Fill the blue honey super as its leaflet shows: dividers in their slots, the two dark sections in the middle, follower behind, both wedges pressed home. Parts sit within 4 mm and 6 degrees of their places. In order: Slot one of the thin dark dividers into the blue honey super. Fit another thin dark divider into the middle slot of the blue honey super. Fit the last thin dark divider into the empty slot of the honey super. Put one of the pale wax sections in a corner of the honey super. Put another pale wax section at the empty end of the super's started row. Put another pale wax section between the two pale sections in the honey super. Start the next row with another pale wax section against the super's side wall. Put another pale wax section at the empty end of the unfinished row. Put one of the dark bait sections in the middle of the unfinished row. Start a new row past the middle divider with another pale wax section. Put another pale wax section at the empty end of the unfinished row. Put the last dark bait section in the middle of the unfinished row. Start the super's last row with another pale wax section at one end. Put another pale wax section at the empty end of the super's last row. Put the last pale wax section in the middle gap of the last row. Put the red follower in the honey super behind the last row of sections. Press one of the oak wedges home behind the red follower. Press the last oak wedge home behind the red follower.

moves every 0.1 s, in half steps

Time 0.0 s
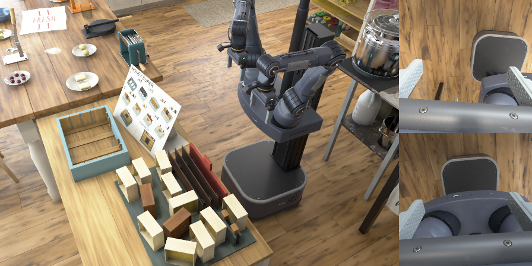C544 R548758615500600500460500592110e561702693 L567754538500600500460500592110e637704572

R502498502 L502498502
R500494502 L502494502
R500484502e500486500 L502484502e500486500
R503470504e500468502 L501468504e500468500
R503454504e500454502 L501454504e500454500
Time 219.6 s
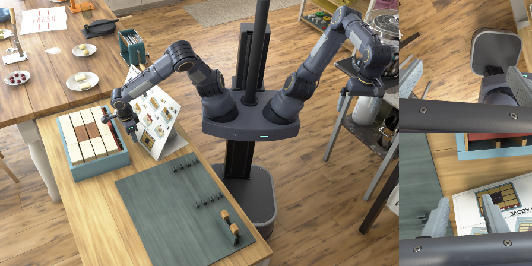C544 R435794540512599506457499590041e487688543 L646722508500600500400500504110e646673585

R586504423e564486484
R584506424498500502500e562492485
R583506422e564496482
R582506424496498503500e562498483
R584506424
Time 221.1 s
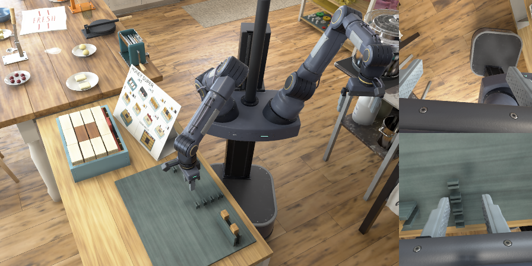C544 R497799480505600503455499590041e533695529 L646723508500600500400500504110e646673586

R582506426
R580506424e547544481
R581506422498500502500e545550478
R581506422e538552477
R582504424496498503500e528552477
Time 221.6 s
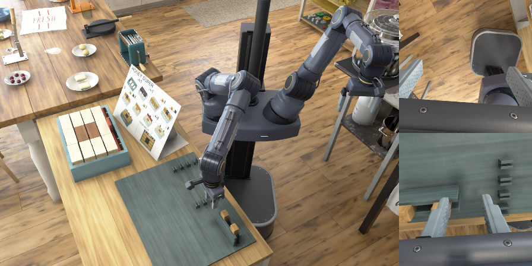C544 R518801460502600502455499589041e545707524 L646723508500600500400500504110e646673586

R578506427
R578506427
R573506430498500502500
R564508439
R543514460
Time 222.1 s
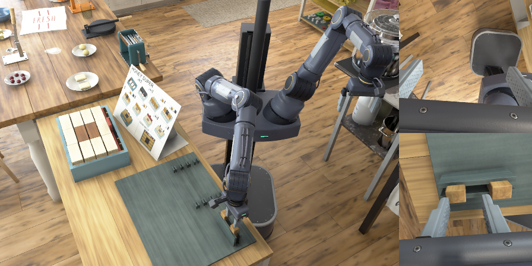C544 R537803442500600501454499589041e548722517 L647723508500600500400500504110e646673586

R523520480
R507516493
hold
R498498502498500500500
hold
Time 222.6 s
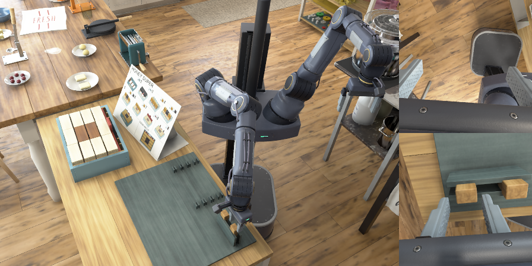C544 R539806440500600500454499589041e547726515 L646723508500600500400500504110e646673586

hold
R496498501
hold
R496504501
R492512501
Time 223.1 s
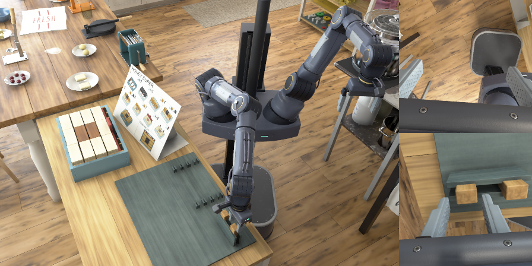C544 R538807440500600500454500589041e547726515 L646723508500600500400500504110e646673586

R492522501500498498500
R494526503
R498524502
R498518502
R498512502
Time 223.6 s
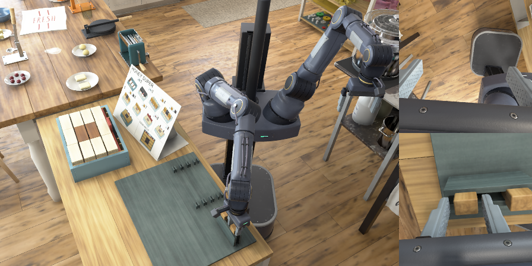C544 R538813440500600500453500588041e547729514 L646723508500600500400500504110e646673586

hold
hold
R498498502498500500479
hold
hold
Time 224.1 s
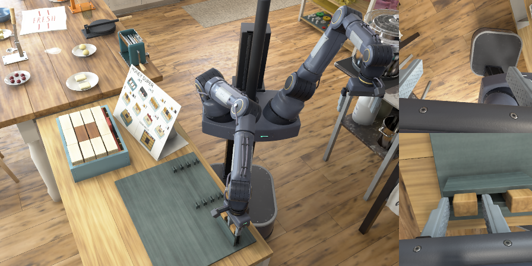C544 R538813440500600499453501588041e547729514 L646723508500600500400500504110e646673586

hold
hold
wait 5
R496498501
R494498501
hold
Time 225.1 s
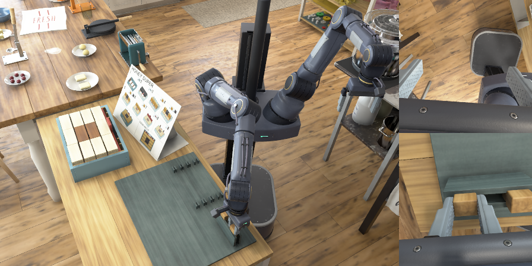C544 R538813440500600500453501588029e547729514 L646723508500600500400500504110e646673586

hold
R496466503
R496432503e501474508
R496400503e500462510
R496388503
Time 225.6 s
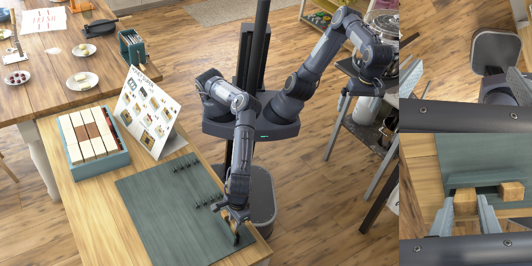C544 R537802440501600499453501588029e547724516 L646723508500600500400500504110e646673586

R493382507
R487388517
R461422542502502500500
R437460566
R422488583e504436546
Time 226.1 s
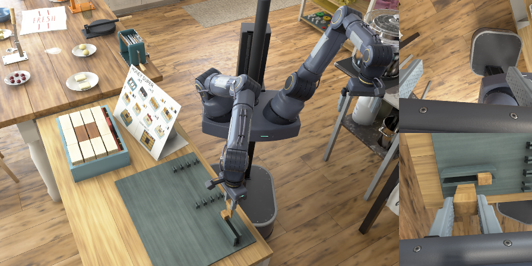C544 R530780447501600500454501589029e545708523 L646723508500600500400500504110e646673586

R418496586502500502500
R418500586
R418500586502500502500
R420502586502500502500
R420502584502502502500
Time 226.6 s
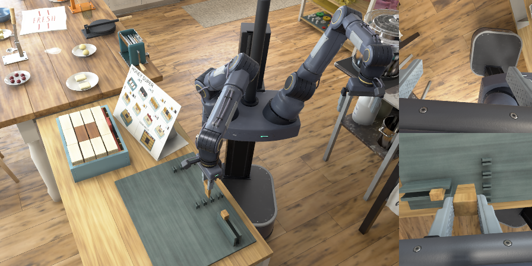C544 R510780469500600501454499589029e543694534 L646723508500600500400500504110e646673586

R416502587502502502500e476464527
R416500587
R420500586502500502500
R420502586
R418502586502502502500
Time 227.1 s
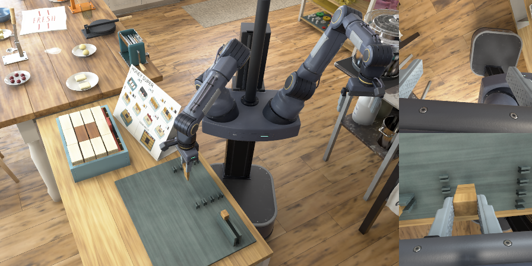C544 R490781490499600502455498589029e534684542 L646723508500600500400500504110e646673586

R416502587502502502500
R417500588e459480520
R420500586502500502500e459484520
R420502586
R418502586502502502500
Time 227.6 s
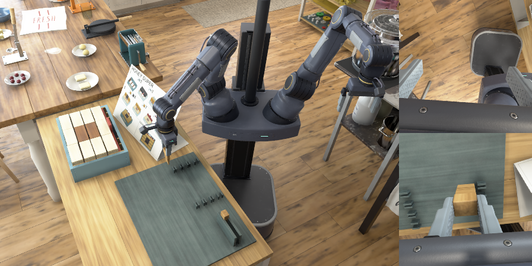C544 R469781512499600504455496589029e522678548 L646723508500600500400500504110e646673586

R420500584502502502500
R418500586
R420502584502500502500
R420502586
R418502586502500502500
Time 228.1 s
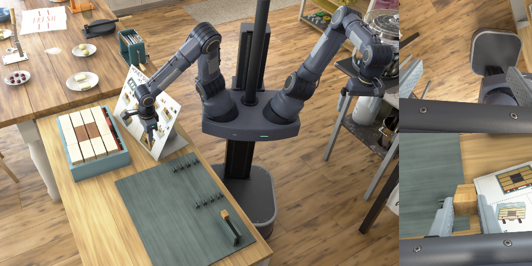C544 R449782534498600505456495590029e508676555 L646723508500600500400500504110e646673586

R419500588e444502516
R420500586502502502500
R422500583
R422502583
R420500586502500502500
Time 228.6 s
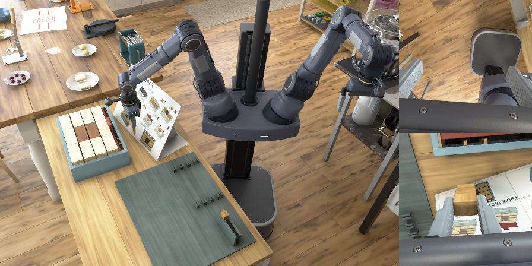C544 R429783555498600506457493590029e492677559 L646723508500600500400500504110e646673585

R419500588
R420500584
R420502586500502502500
R420502586
R420502588502502502500
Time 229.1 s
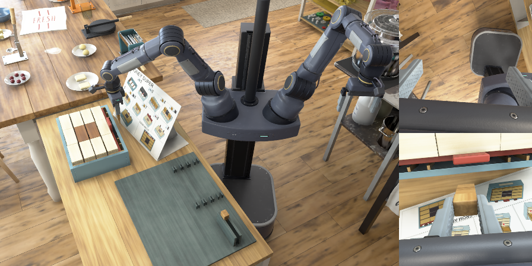C544 R408783577497600507457492590029e476684561 L646723508500600500400500504110e646673585

R422500585
R427500580e434548506
R438502570501500504500e443546508
R456512551e455538508
R476520527e472524505
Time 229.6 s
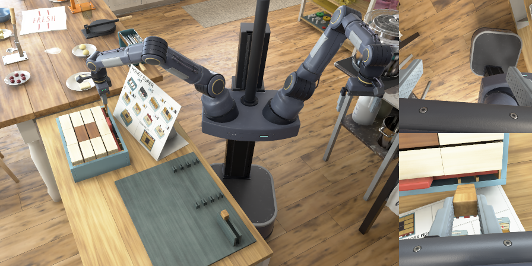C544 R391785596496600509458491590029e460696563 L646722508500600500400500504110e646673585

R492514512
hold
hold
R502498502
hold
hold
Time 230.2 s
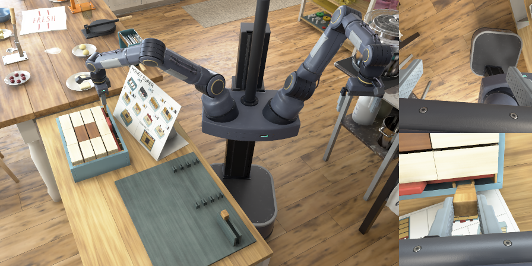C544 R390787597496600509458490590029e458697563 L646722508500600500400500504110e646673585

R502498502
R504498501
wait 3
R502496502
R507494503502502500500
R511492504
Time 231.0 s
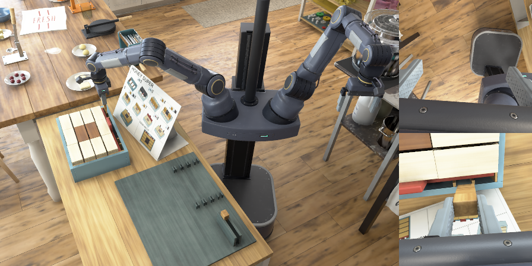C544 R391786597496599509458490590029e459697563 L646722508500600500400500504110e646673585

R509496502
R504504501
R502510502
R502512502
R502510502
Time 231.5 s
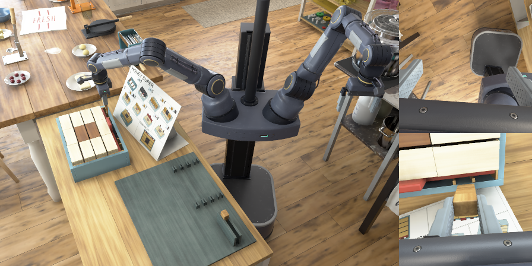C544 R392788597496599510459489590029e459697562 L646722508500600500400500504110e646673585

R502510502
R500510502
R500510502
R500510502
R502510502
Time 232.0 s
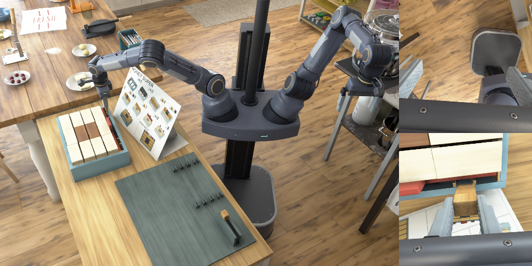C544 R392791597496599510459489590029e458698562 L646722508500600500400500504110e646673585

R502510502
R502508500
R504504497
R502504500498500498500
R501506504493500497500
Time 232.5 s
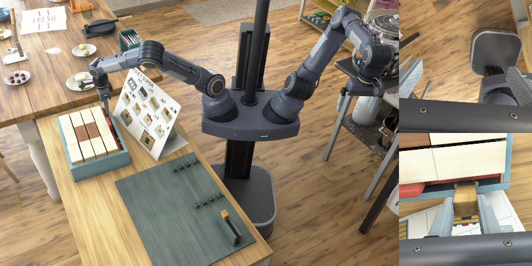C544 R392793597496599509459490590029e457699562 L646722508500600500400500504110e646673585

R499506506493500497500
hold
hold
hold
R499510506493500497500
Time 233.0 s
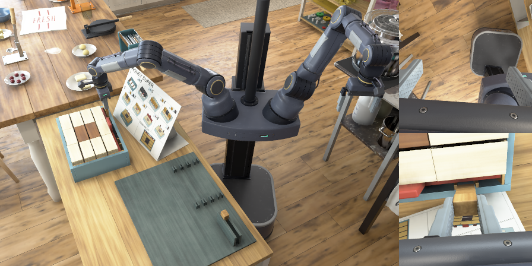C544 R392794597498600507458493591029e456700563 L646722508500600500400500504110e646673585

R498524509489500496500
R498538509491500496500
R499546504493500497500
R500546502
R500542502
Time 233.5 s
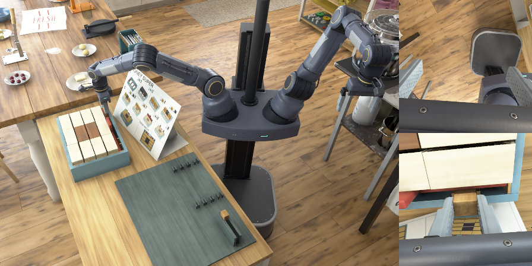C544 R391804598501600500458501591029e450706566 L646722508500600500400500504110e646673585

R500532502
R502522500
R502514500
R502520500
R502522500
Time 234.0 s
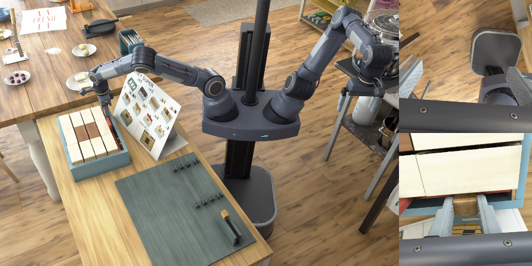C544 R391808599500600500458500591029e448708566 L646723508500600500400500504110e646673585

hold
hold
hold
R502512502
R502506502
R502504502
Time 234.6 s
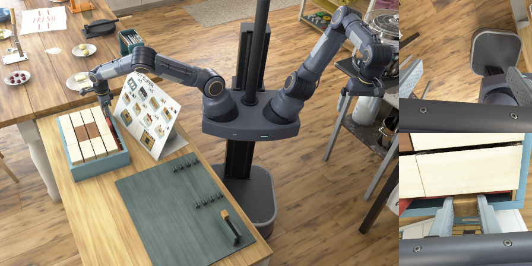C544 R391808599500600500458500591029e449708566 L646723508500600500400500504110e646673585

hold
hold
R502500502
R502496502
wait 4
R502498502500500498512
hold
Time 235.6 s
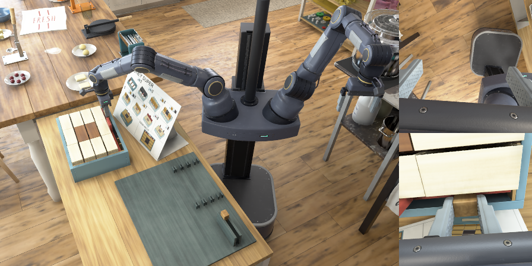C544 R391808599500600500458500591029e449708567 L646722508500600500400500504110e646673585

hold
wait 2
R502498502500500500500
hold
hold
R502466500
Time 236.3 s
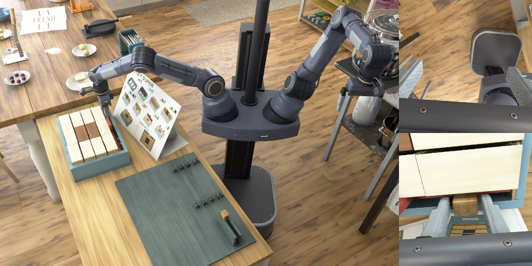C544 R391807599501600500458500591041e449708567 L646722508500600500400500504110e646673585

R506436497e523470494
R523422480
R545438457
R563464436
R578490425500498500500
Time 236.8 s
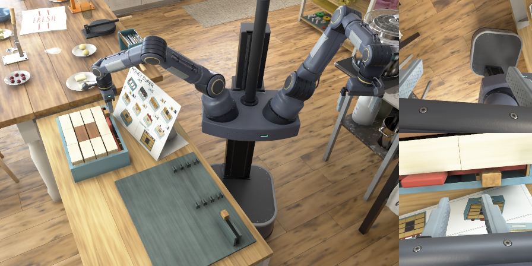C544 R400793589500600500458500591041e460695563 L646722508500600500400500504110e646673585

R583504420
R586506415
R583506418
R585506419
R585504417e561470489
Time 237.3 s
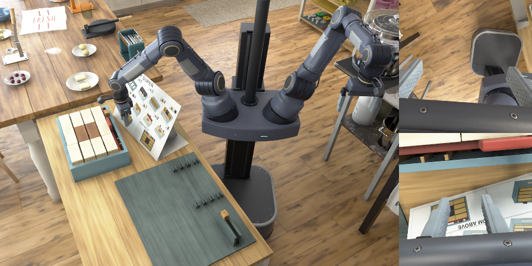C544 R421795567500600500458500591041e476684561 L646723508500600500400500504110e646673585

R583504420500498500500
R583506418
R583506420
R583504420
R581504420500498498500
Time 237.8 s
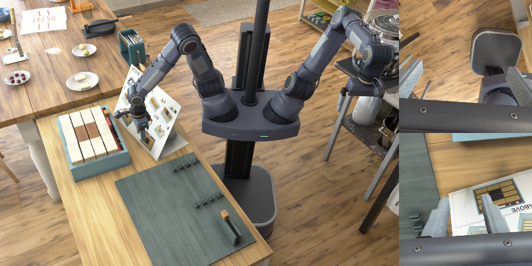C544 R442797545500600500457500590041e491679557 L646723508500600500400500504110e646673585

R583504418e555498468
R583506420
R585506417
R583504420
R581504420498498500500
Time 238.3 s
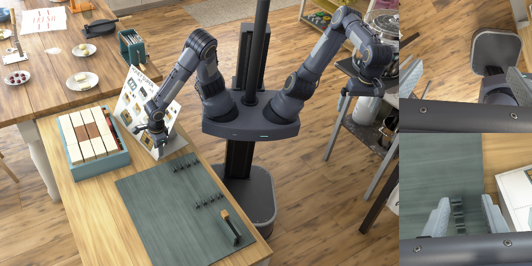C544 R463798524500600501456500590041e505679548 L646723508500600500400500504110e646673585

R583504418
R583506418
R583506418
R581506420500498498500e565526466
R583504418e565530468
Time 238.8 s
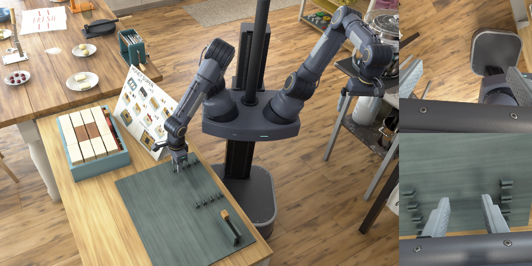C544 R484800502500600501455500589041e522684540 L646723508500600500400500504110e646673586

R581504420e560530471
R583504418e554532474
R583506418
R581506418500498500500
R583504420
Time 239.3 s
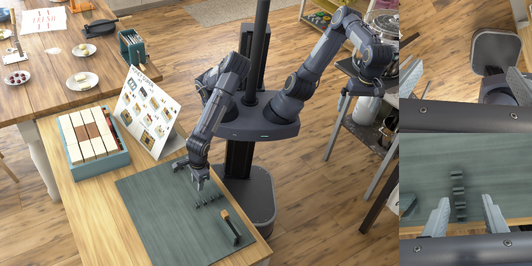C544 R505801481500600501454499589041e536693533 L646723508500600500400500504110e646673586

R581504420
R583506418
R577506421498498500500
R574504425
R567506433
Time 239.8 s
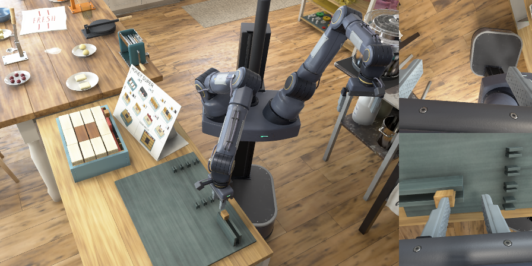C544 R525803460500600501453499588041e545704526 L646723508500600500400500504110e646673586

R545514455
R524522475
R509516492
hold
hold
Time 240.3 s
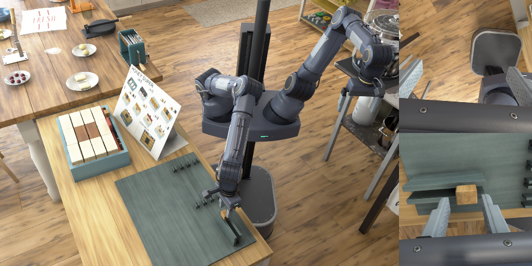C544 R530806455500600500453500588041e547711522 L646723508500600500400500504110e646673586

hold
hold
R496498501
R494498501
hold
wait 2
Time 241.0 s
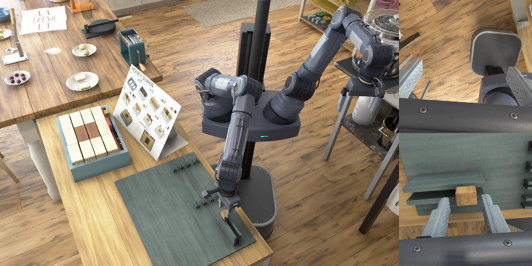C544 R530806455500600500453500588041e547711522 L646723508500600500400500504110e646673586

R499508504e508508497
R499518504
R499526504
R498526502
R498522502
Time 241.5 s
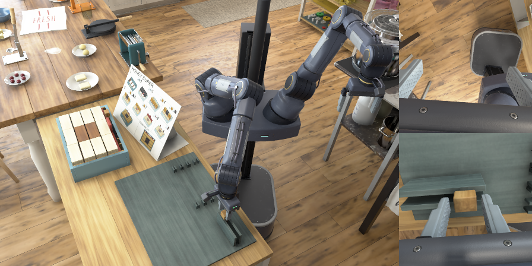C544 R530811455500600500453500588041e548713521 L646723508500600500400500504110e646673586

R498516502
R498508502
hold
hold
R500498502500500500479
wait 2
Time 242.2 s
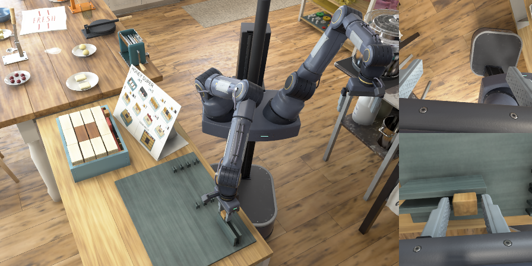C544 R530813455500600500453500588041e548714520 L646723508500600500400500504110e646673586

hold
hold
hold
hold
hold
R498468502
